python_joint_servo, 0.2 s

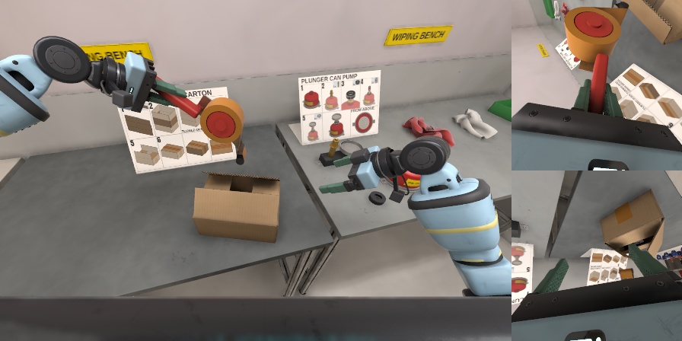R joints 33 35 -12 113 67 -85 -23, 473 -214 192, 39 59 -70, -83 55 0, 110. L joints 98 55 -78 95 107 -47 50, 571 196 371, 50 -67 -55, 0 63 -78, 22. Torso joints 519. Base. Head 0 45. Camera 90 0 596, 71 0 -71, 0 -100 0
right.servo_j([0.575, 0.614, -0.205, 1.970, 1.173, -1.477, -0.407])
right.gripper.move(0.110)
left.servo_j([1.702, 0.953, -1.364, 1.652, 1.862, -0.823, 0.878])
left.gripper.move(0.022)
torso.move(0.519)
base.move(0.000, 0.000, 0.000)
head.move(0.000, 0.786)

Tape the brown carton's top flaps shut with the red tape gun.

right.servo_j([0.573, 0.613, -0.206, 1.973, 1.172, -1.477, -0.404])
left.servo_j([1.703, 0.915, -1.360, 1.633, 1.823, -0.793, 0.848])
left.gripper.move(0.000)
head.move(0.000, 0.784)
